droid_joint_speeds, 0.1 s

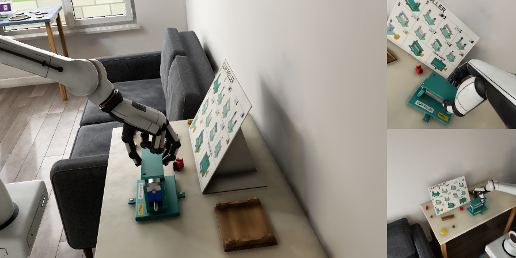R joints 4 -12 127 -5 33 -15, 545 -6 138, -1 -1 -100, 100 0 -1, 52, tips 21 30 176, 33 104 178, 9 104 177, -14 61 79, -31 59 72. Torso joints 394. Base. Camera 596 -1030 730, 6 89 -45, 99 -11 -8

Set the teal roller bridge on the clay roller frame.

[0.09, -0.04, 0.13, 0.41, -0.20, -0.37, 0.72, 0.000, 0.000, 0.000, 0.000, 0.000, 0.000, 0.000, 0.000, 0.000, 0.000, 0.000, 0.000, 0.000, 0.000, 0.000, 0.000, 0.000, 0.000, 0.00]
